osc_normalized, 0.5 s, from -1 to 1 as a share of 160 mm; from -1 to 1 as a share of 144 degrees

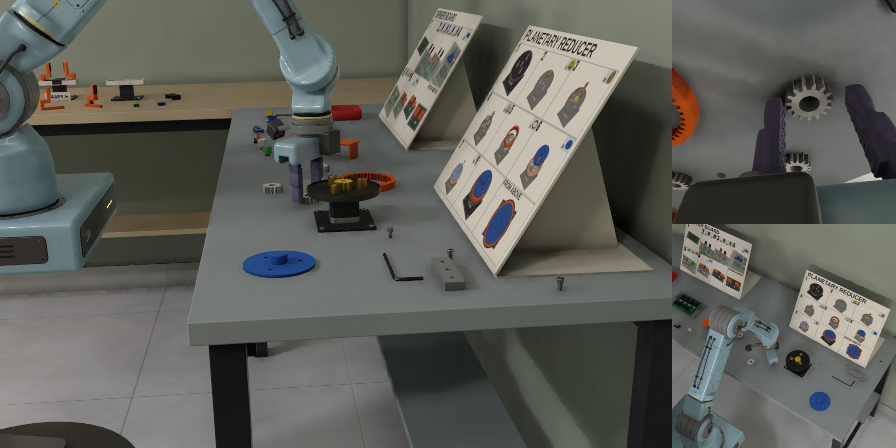R 538 9 21, 1 0 -100, -62 -79 -1, 42. Camera 469 -1267 349, 8 95 -29, 100 -9 -2

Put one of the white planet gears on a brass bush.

[-0.006, -0.003, -0.026, 0.000, 0.000, 0.000, -0.17]
